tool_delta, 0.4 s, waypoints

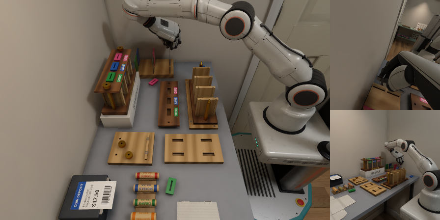R 11 484 921, 6 93 36, 100 -4 -4, 0, tips 22 57 176, 34 76 178, 9 76 178, -14 57 86, -30 57 77. Base. Camera 620, -2 73 68, 100 3 0

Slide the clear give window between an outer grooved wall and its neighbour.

R502500496500500500500t503525490i497490496m499487494r499502495l500501496 B500500500
